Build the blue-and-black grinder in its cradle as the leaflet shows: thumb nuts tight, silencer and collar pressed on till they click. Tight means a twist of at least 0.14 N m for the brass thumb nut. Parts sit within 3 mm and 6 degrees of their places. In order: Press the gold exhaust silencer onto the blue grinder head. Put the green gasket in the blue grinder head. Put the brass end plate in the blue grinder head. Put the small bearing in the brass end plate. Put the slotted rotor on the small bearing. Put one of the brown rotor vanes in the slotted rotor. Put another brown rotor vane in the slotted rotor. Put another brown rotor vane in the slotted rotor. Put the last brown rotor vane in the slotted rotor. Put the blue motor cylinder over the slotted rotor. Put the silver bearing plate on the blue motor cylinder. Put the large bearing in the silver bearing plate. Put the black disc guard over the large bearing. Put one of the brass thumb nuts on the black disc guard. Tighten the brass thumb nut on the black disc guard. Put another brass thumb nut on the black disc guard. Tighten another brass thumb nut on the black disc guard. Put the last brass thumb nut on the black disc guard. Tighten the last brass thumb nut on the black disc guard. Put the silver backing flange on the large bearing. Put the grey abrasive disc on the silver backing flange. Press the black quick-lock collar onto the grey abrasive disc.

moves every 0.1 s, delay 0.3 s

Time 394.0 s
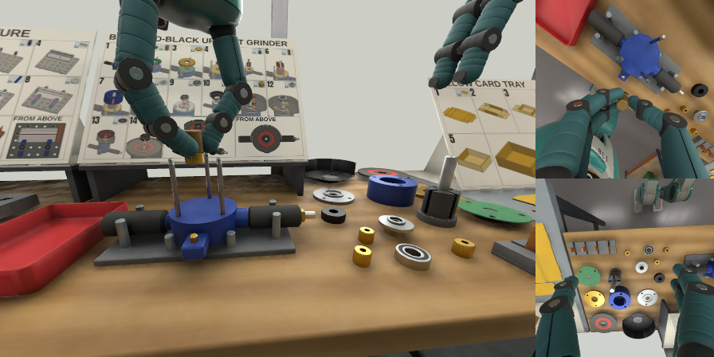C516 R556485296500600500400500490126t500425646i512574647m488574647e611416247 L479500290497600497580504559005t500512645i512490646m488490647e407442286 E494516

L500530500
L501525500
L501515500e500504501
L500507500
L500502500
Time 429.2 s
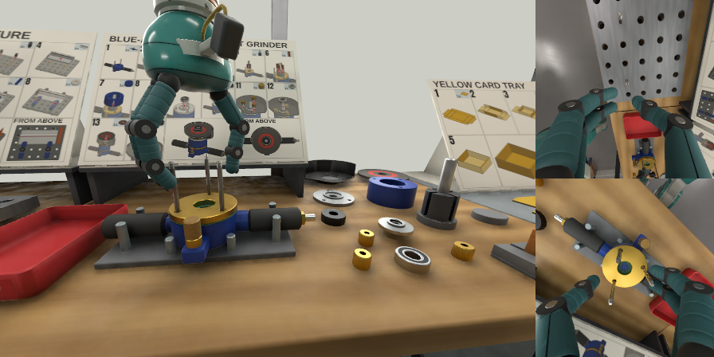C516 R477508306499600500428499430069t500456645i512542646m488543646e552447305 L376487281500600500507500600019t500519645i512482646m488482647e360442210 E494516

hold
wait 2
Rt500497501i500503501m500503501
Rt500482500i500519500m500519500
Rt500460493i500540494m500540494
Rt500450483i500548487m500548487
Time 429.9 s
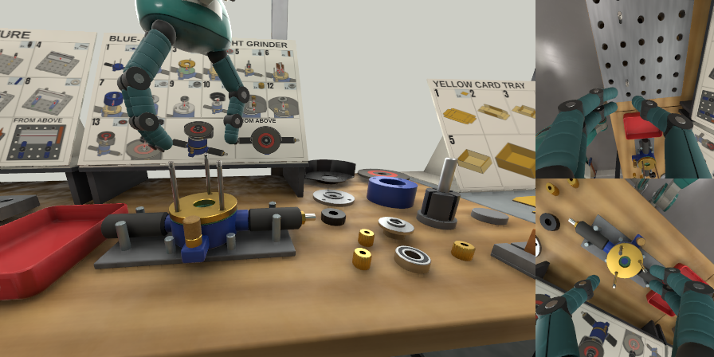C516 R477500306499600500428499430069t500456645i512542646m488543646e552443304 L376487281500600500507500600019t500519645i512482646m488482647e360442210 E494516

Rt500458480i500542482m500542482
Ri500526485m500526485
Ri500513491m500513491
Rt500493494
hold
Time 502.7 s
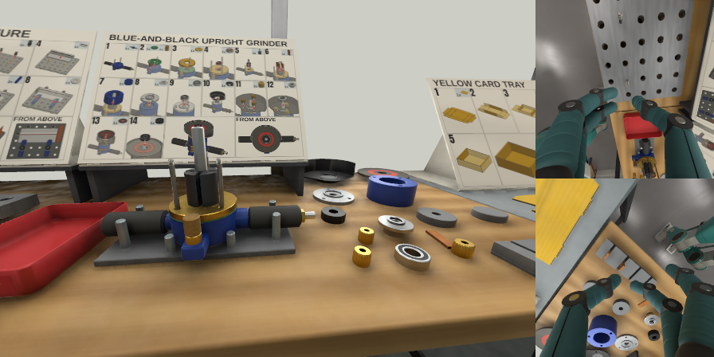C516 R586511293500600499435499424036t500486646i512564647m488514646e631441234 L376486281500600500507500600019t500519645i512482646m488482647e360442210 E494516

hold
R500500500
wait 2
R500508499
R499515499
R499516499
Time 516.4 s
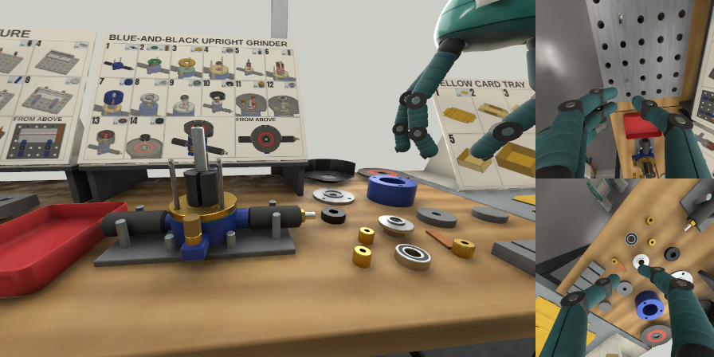C516 R551503299498600503423497563038t500485646i512526650m488553649e618442270 L376486281500600500507500600019t500519645i512482646m488482647e360442210 E494516

R552514498i500495499m500504499
R552514498499499499500i500495499m500504499
R550514498i500496499m500504499e507501465
R540513498i500497499m500504499
R528512499
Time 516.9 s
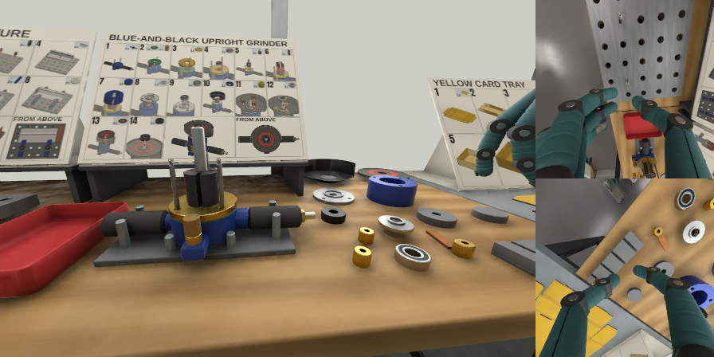C516 R580510297499600501422499563037t500485646i512519648m488559648e630443244 L376486281500600500507500600019t500519645i512482646m488482647e360442210 E494516

R516508499m500502499
R506503500i500499499
R502501500
hold
hold
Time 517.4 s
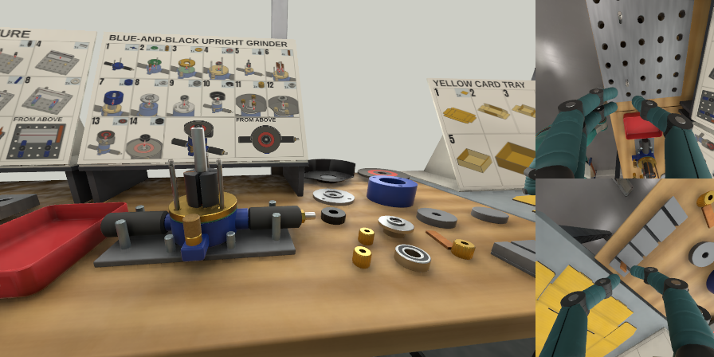C516 R596516296500600500422500562038t500485646i512516647m488563647e632443232 L376486281500600500507500600019t500519645i512482646m488482647e360442210 E494516

hold
R499507498
R500515497
R500516498
R500513499
R499507499
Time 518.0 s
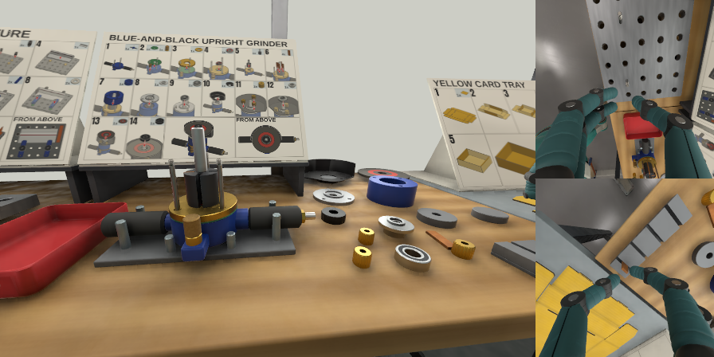C516 R597519295500600500422500562037t500485646i512515647m488564647e632443231 L376486281500600500507500600019t500519645i512482646m488482647e360442210 E494516

hold
R500500500
hold
Rt500505499i500498500
Rt500506498i500495498
Rt500506498
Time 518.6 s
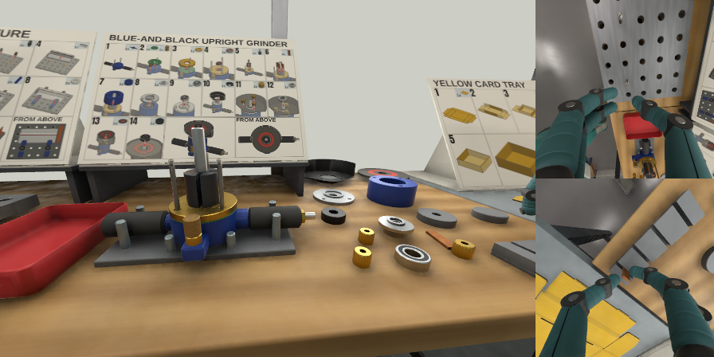C516 R597523295500600501422500562037t500485646i512515647m488564647e632443232 L376486281500600500507500600019t500519645i512482646m488482647e360442210 E494516

Rt500506498i500495498
Rt500505498i500495498
Rt500505499
Rt500504499i500496498
Rt500504499i500496498
Rt500504499
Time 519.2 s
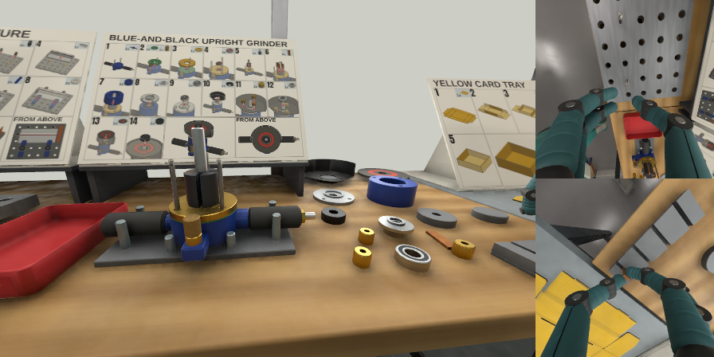C516 R597523295500600501422500562027t500493643i512509644m488564647e632443232 L376486281500600500507500600019t500519645i512482646m488482647e360442210 E494516

Rt500504498
Rt500505498
Rt500505498
Rt500505498
R500499500
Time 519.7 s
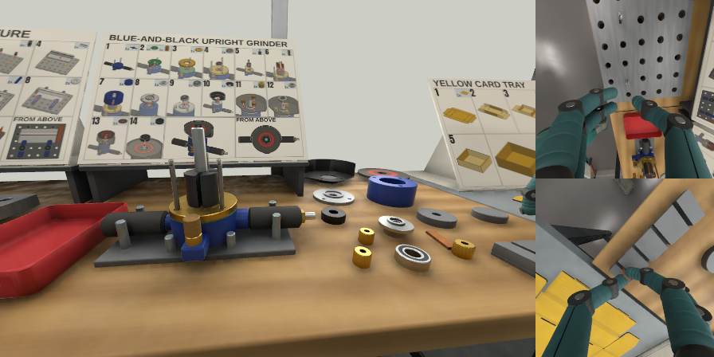C516 R597523295500600501422500562024t500495643i512509644m488564647e632443232 L376486281500600500507500600019t500519645i512482646m488482647e360442210 E494516

R500494500
R500489500
R500487500
R500488500499500500500
R501492500
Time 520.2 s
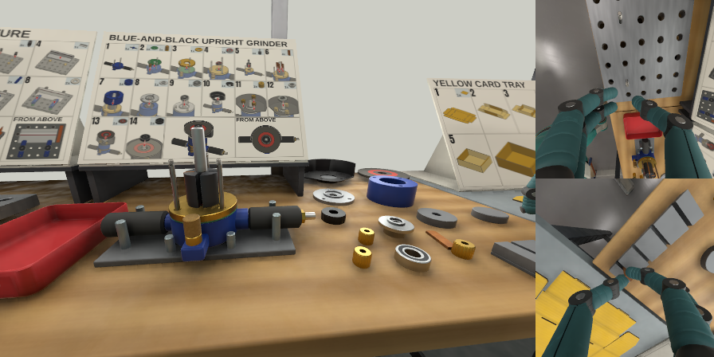C516 R597522295500600501422500562023t500496643i512509644m488564647e632443232 L376486281500600500507500600019t500519645i512482646m488482647e360442210 E494516

hold
R500500500
hold
hold
R490492501500496500500
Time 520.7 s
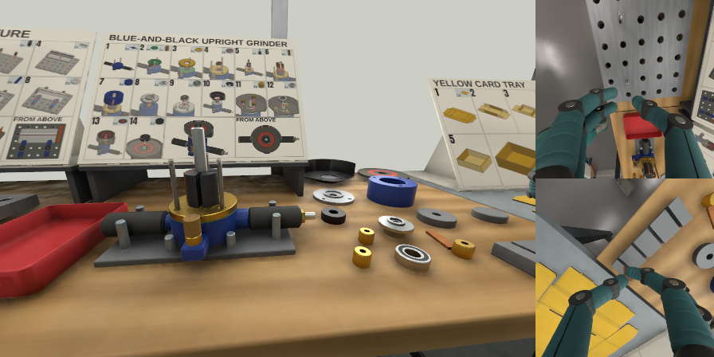C516 R597517294500600500422500562023t500496643i512509644m488564647e632443231 L376486281500600500507500600019t500519645i512482646m488482647e360442210 E494516

R477483502500491500500
R464482504500486500500
R454486505500482500500
R449488504500480500500
R449487504500479500500
R449487504500480501500
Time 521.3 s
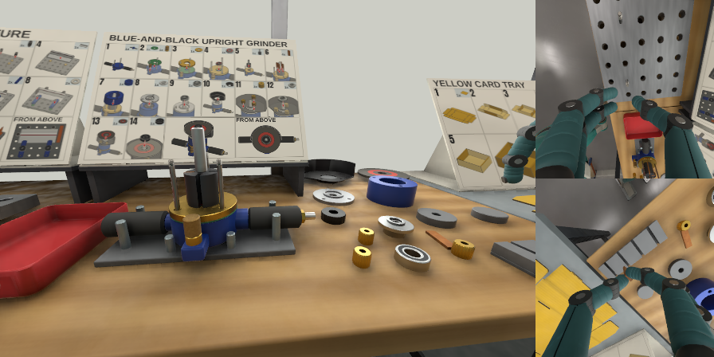C516 R585511296500600500413500549023t500496643i512509644m488564647e631443237 L376486281500600500507500600019t500519645i512482646m488482647e360442210 E494516

R449487505500480501500e478496547
R449487505500480500500
R450487505500480500500
R450487505499480501500
R449487505500480501500
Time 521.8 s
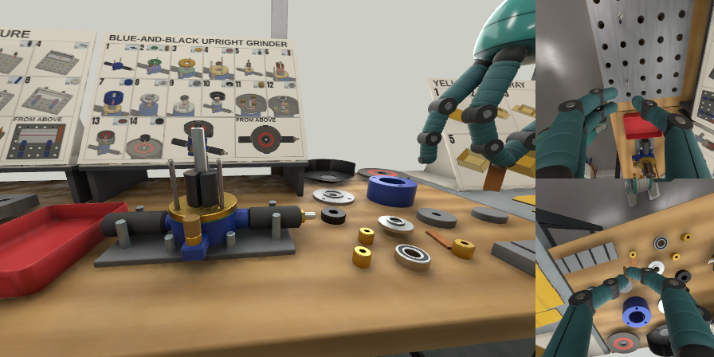C516 R559505298500600500401500516023t500496643i512509644m488564647e624443261 L376486281500600500507500600019t500519645i512482646m488482647e360442210 E494516

R449487505500480500500e458492537
R449487505500479500500e455492533
R449487505500480501500e454493528
R449488505500480501500e453493524
R449487505500480501500
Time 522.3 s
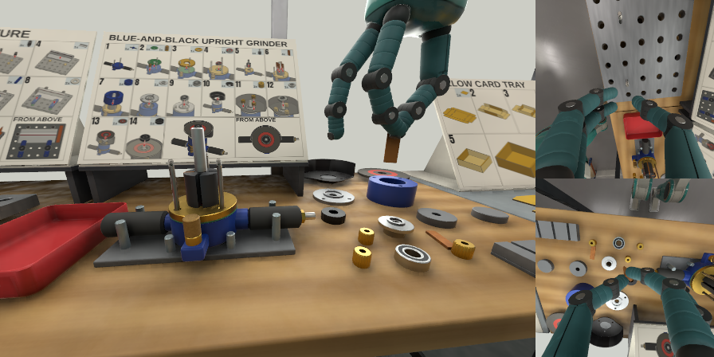C516 R528497302501600500404501474023t500497643i512509644m488564647e603440285 L376486281500600500507500600019t500519645i512482646m488482647e360442210 E494516

R449487504500480500500
R449487505500480500500
R450488505501480501500
R455493504501483501500
R464501503500486501500e465500503
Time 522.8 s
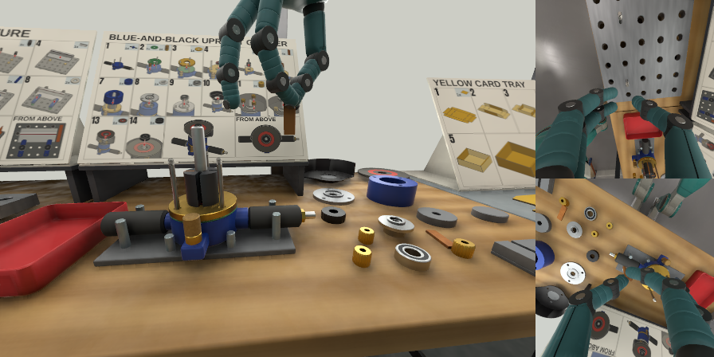C516 R500489305501600499421500439023t500497643i512509644m488564647e577436299 L376486281500600500507500600019t500519645i512482646m488482647e360442210 E494516

R478514502500492501500
R490525500
R496527499
R497522499
R498513499
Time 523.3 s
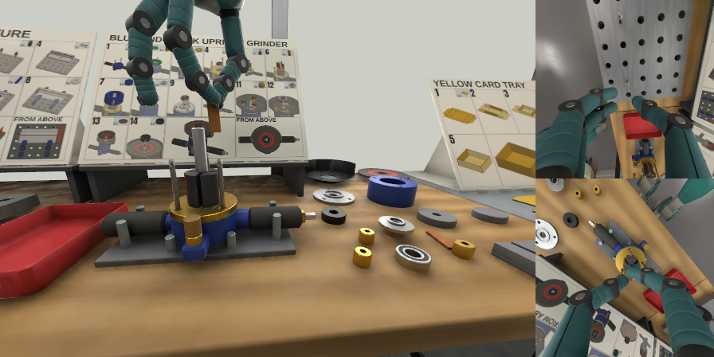C516 R481491307500600500438500422023t500497643i512509644m488564647e556437303 L376486281500600500507500600019t500519645i512482646m488482647e361442210 E494516

R499506500
hold
hold
R500500500
hold
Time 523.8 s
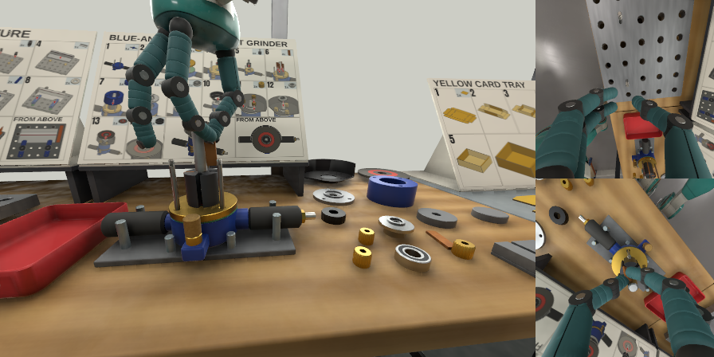C516 R480499307500600500438500422023t500497643i512509644m488564647e554443304 L376486281500600500507500600019t500519645i512482646m488482647e360442210 E494516

hold
R502503502497500503500
R503505504494501506500
R502506504496501505500
R501504502
R500503500
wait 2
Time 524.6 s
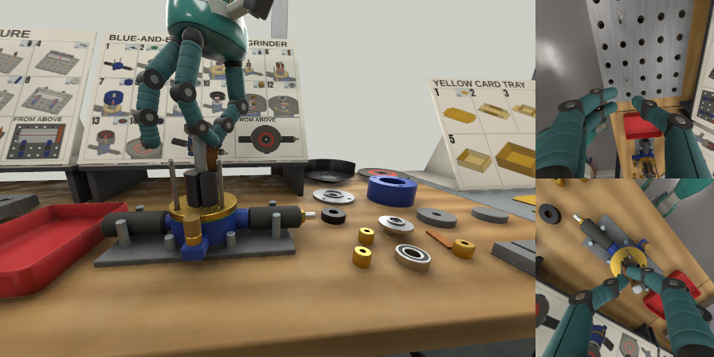C516 R481501308494600495437492423023t500497643i512509644m488564647e558446305 L376486281500600500507500600019t500519645i512482646m488482647e360442210 E494516

hold
hold
R499505500
R499510499
R500512499499500500500
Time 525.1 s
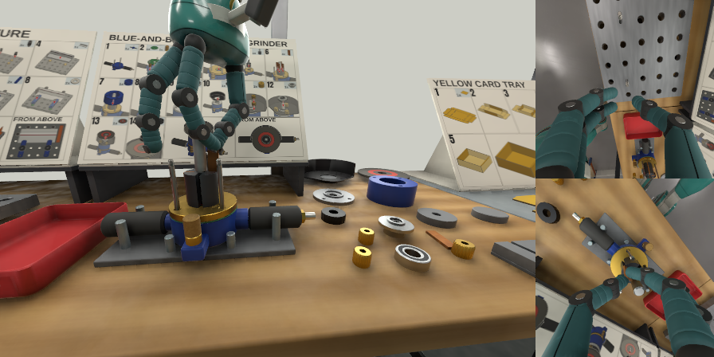C516 R481502308494600495437492423023t500497643i512509644m488564647e558446305 L376486281500600500507500600019t500519645i512482646m488482647e360442210 E494516

R500511500
hold
R500502500
hold
R500500500
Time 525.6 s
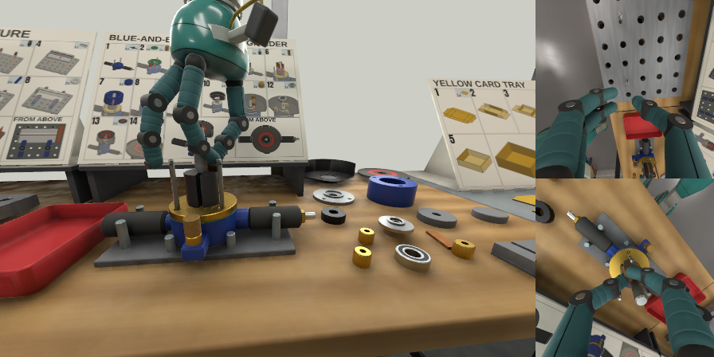C516 R480506308494600494437491423023t500497643i512509644m488564647e558449306 L376486281500600500507500600019t500519645i512482646m488482647e360442210 E494516

Rt500495502i500502500
hold
Rt500495502
Rt500496501i500502500
Rt500496500i500503500
Rt500497500i500504501
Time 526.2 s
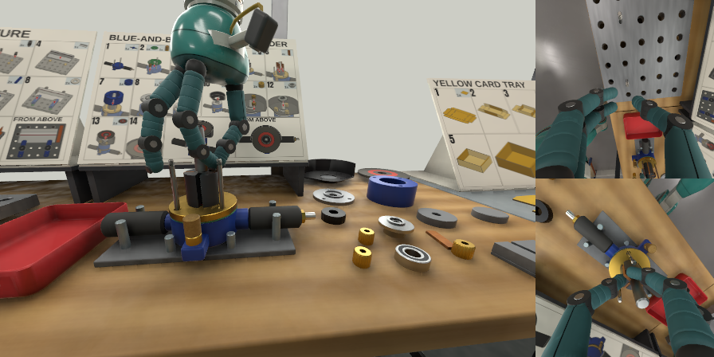C516 R480507308494600494437492423027t500493644i512511644m488564647e558449306 L376486281500600500507500600019t500519645i512482646m488482647e360442210 E494516

Rt500496501i500502501
Ri500500501
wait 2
R500486500t500499500i500500501e500490498
R500473500e500482496
R500467501i500501501
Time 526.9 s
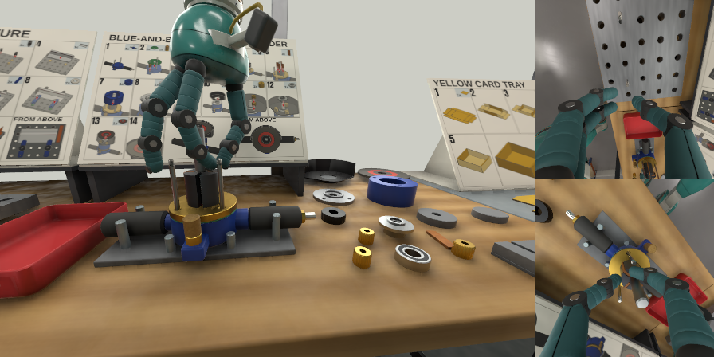C516 R480507308494600494437492423035t500487646i512514645m488564647e558449306 L376486281500600500507500600019t500519645i512482646m488482647e360442210 E494516

R500470501
R500482500
hold
hold
hold
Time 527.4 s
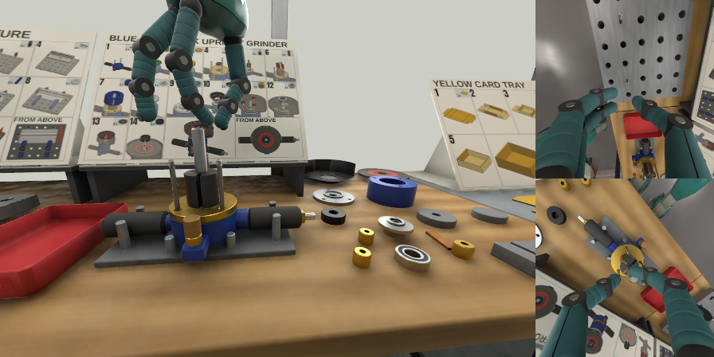C516 R480493308493600494437491423036t500486646i512514646m488564647e558443304 L376486281500600500507500600019t500519645i512482646m488482647e360442210 E494516

R505491500501508500500t500494500i500505500m500492500
R511483500501517500500m500488500
R517488499500525499500m500488500
R522500499500532499500m500488500e522490494
R524506500500535500500m500488500
R524506499500535500500m500488500
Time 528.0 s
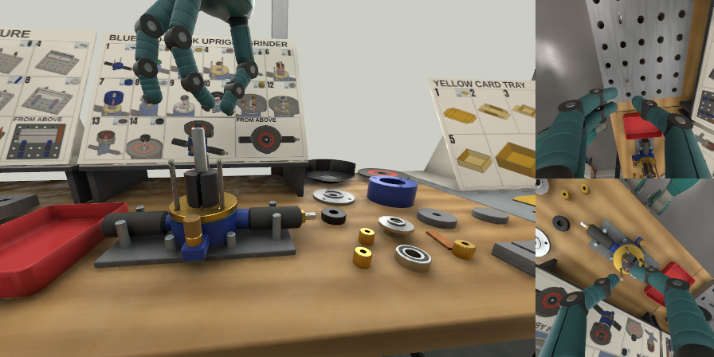C516 R482490308493600495431492428038t500483646i512516646m488560647e561439303 L376487281500600500507500600019t500519645i512482646m488482647e360442210 E494516

R523507499499535499500m500488500
R523507499499535499500m500488500
R523508499500535499500m500488500e521493491
R523507499500535499500m500488500
R524507499500535499500m500488500
